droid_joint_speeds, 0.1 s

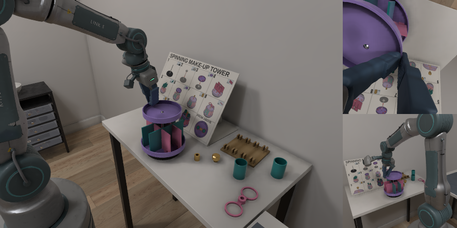R joints -11 1 116 -2 47 10, 492 81 973, 27 3 -96, -2 100 2, 1. Torso joints 21. Base. Camera 98 -618 1370, 49 72 -49, 82 -57 -2

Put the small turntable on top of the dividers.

[-0.02, 0.00, 0.01, -0.01, -0.01, 0.03, 1.00, 0.000, 0.000, 0.000, 0.00]
